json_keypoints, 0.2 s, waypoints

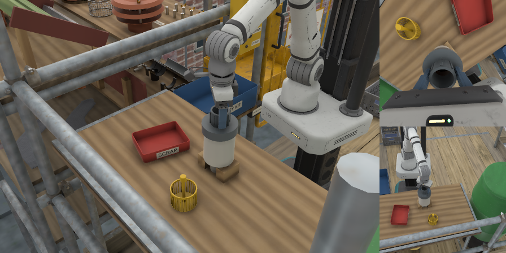R 552 144 225, -2 -1 -100, -43 -90 2, 60. Camera 1071 851 866, -40 -68 -61, -86 52 -1
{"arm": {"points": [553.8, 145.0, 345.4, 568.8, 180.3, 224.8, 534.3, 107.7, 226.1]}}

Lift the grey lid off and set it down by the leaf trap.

{"arm": {"points": [554.1, 151.2, 367.2, 567.4, 182.2, 246.7, 536.5, 118.5, 247.7]}}
